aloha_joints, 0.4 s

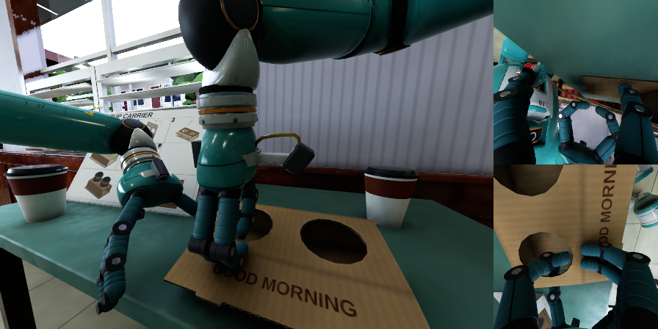R joints 129 49 -93 131 88 -79 -37, 368 -56 38, 11 -8 -99, -82 55 -13, 12, tips 0 -15 129, 12 14 130, -12 14 130. L joints 102 52 -78 94 -47 75 7, 386 14 25, -64 -44 -63, 64 -75 -12, 126, tips 0 75 145, 12 -74 147, -12 -74 147. Torso joints 328. Base. Camera 178 -22 169, 96 -23 -14, -23 -97 0
[1.777, 0.908, -1.358, 1.640, -0.812, 1.314, 0.123, 1.00, 0.000, 0.075, 0.145, 0.012, -0.074, 0.147, -0.012, -0.074, 0.147, 2.249, 0.852, -1.621, 2.280, 1.531, -1.370, -0.644, 0.10, 0.000, -0.015, 0.129, 0.012, 0.014, 0.130, -0.012, 0.014, 0.130, 0.328, 0.000, 0.000, 0.000]

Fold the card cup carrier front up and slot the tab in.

[1.781, 0.886, -1.379, 1.612, -0.812, 1.339, 0.149, 0.93, 0.000, 0.071, 0.147, 0.012, -0.074, 0.147, -0.012, -0.074, 0.147, 2.120, 0.993, -1.540, 2.173, 1.746, -1.247, -0.958, 0.10, 0.000, -0.015, 0.129, 0.012, 0.014, 0.130, -0.012, 0.014, 0.130, 0.328, 0.000, 0.000, 0.000]
